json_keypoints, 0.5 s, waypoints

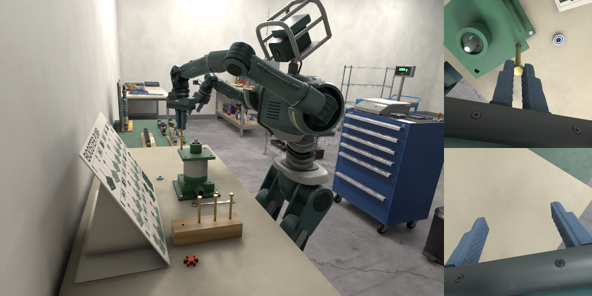R 316 -516 254, 35 -35 -87, -71 -71 0, 79. L 456 -99 264, -1 1 -100, 71 -71 -1, 12. Base. Camera 638 1021 523, -29 -91 -29, -95 29 4
{"right": {"points": [274.0, -473.0, 358.1, 351.5, -480.4, 254.2, 281.4, -550.7, 254.4]}, "left": {"points": [457.1, -99.8, 383.9, 466.9, -110.3, 263.7, 444.6, -87.9, 264.1]}, "base": [0.0, 0.0, 0.000]}

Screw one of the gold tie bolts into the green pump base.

{"right": {"points": [274.0, -472.8, 357.9, 351.6, -480.3, 254.0, 281.6, -550.7, 254.2]}, "left": {"points": [456.3, -100.5, 311.5, 462.1, -106.9, 191.4, 448.0, -92.7, 191.6]}}
